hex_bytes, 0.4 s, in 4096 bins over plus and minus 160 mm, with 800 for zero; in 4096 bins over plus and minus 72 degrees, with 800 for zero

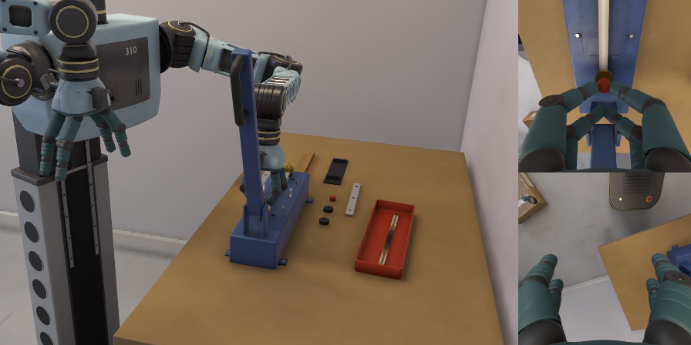R -270 336 854, 0 100 0, 57 0 82, 112, tips 19 -66 131, 19 66 131, -19 66 131, -19 -66 131. L 23 520 1092, -1 100 -7, 97 0 -26, 10, tips 19 12 131, 19 -14 131, -19 -7 130, -19 5 131. Base. Camera 640, 1 38 92, 100 -3 0

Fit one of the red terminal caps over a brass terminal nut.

8008008008008008000008008008008008008008008008008008008008017FE849800800800FFF800800800800800800800800800800800800800800800
